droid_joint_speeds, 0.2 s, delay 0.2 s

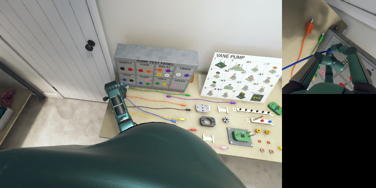R joints -41 17 81 -6 -88 30, 513 286 930, 77 15 -62, 61 11 78, 21, tips 0 30 106, 12 7 150, -10 6 148. Torso joints 811. Base. Head 18 61. Camera 93 21 1688, 47 15 -87, 32 -95 0

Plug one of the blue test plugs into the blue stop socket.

[0.01, 0.01, -0.02, 0.00, 0.01, -0.01, 0.96, 0.000, 0.000, 0.000, 0.000, 0.000, 0.000, 0.000, 0.000, 0.000, 0.000, 0.000, 0.000, 0.00, 0.00, 0.00]
